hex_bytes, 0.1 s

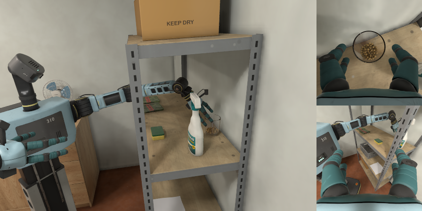R -351 298 508, 38 26 89, 92 -3 -39, 112, tips 19 -66 131, 19 66 131, -19 66 131, -19 -66 131. L 230 454 945, 62 77 -16, -25 0 -97, 101, tips 18 58 131, 19 -59 131, -19 -58 131, -19 58 131. Camera 548, -2 37 93, 100 7 0

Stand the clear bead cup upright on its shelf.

8008008008008008000008008008008008008008008008008008008008047FF86C8008008003918007A081480088A80C80088480D80077780D
